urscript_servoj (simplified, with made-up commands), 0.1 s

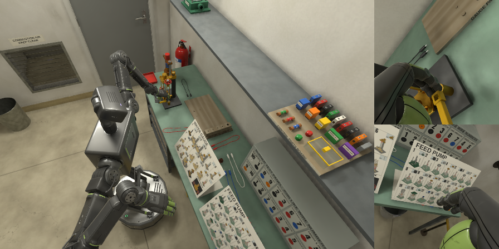R joints 32 96 13 137 -80 91 -132, 301 -315 1206, 0 0 -100, 100 1 0, 96, tips 15 -12 123, 21 106 124, 4 106 125, -13 107 122, -28 104 102. L joints 34 125 -92 126 7 -26 99, 179 576 923, -11 18 -98, -88 -48 1, 54, tips 15 -11 124, 23 -80 126, 6 -80 125, -10 -43 56, -22 -41 51. Torso joints 468. Base. Camera 395 -549 2114, 0 60 -80, 100 6 4
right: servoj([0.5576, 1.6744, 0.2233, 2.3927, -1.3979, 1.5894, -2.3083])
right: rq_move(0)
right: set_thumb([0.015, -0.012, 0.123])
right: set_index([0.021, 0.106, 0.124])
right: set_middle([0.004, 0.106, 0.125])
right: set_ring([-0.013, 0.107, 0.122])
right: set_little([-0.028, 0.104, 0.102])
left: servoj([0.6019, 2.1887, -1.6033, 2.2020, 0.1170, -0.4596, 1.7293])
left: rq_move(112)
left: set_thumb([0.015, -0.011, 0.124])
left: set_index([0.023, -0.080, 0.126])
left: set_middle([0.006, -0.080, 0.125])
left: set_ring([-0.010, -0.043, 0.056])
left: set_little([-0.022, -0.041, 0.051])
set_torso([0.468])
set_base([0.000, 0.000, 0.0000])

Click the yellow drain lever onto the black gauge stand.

right: servoj([0.5625, 1.6684, 0.2222, 2.3932, -1.3993, 1.5961, -2.3084])
left: servoj([0.5208, 2.1469, -1.5039, 2.0875, 0.2060, -0.3920, 1.6892])
left: rq_move(151)
left: set_thumb([0.016, -0.032, 0.121])
left: set_index([0.023, -0.068, 0.124])
left: set_middle([0.006, -0.070, 0.123])
left: set_little([-0.021, -0.041, 0.052])
